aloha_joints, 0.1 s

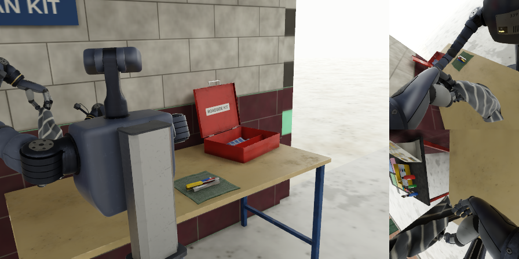R joints 73 19 -50 57 112 -96 74, 571 -15 319, -66 75 -4, 36 27 -89, 55, tips 15 12 124, 21 82 126, 4 82 125, -13 83 121, -28 85 109. L joints 106 24 -70 59 131 -102 -58, 532 90 474, -4 -10 -99, 36 93 -10, 0, tips 17 -44 122, 21 -59 126, 4 -56 124, -12 -52 122, -28 -54 109. Torso joints 730. Base. Camera -832 429 697, 74 -62 -25, -65 -76 -4
[1.848, 0.427, -1.220, 1.029, 2.292, -1.782, -1.021, 0.00, 0.017, -0.044, 0.122, 0.021, -0.059, 0.126, 0.004, -0.056, 0.124, -0.012, -0.052, 0.122, -0.028, -0.054, 0.109, 1.272, 0.337, -0.873, 1.001, 1.954, -1.673, 1.296, 0.58, 0.015, 0.012, 0.124, 0.021, 0.082, 0.126, 0.004, 0.082, 0.125, -0.013, 0.083, 0.121, -0.028, 0.085, 0.109, 0.730, 0.000, 0.000, 0.000]

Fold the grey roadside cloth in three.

[1.846, 0.437, -1.215, 1.058, 2.296, -1.772, -1.002, 0.00, 0.019, -0.067, 0.111, 0.020, -0.041, 0.118, 0.005, -0.049, 0.121, -0.012, -0.052, 0.122, -0.028, -0.054, 0.109, 1.257, 0.329, -0.874, 0.989, 1.982, -1.695, 1.370, 0.58, 0.015, 0.012, 0.124, 0.021, 0.082, 0.126, 0.004, 0.083, 0.125, -0.013, 0.083, 0.121, -0.027, 0.085, 0.109, 0.730, 0.000, 0.000, 0.000]
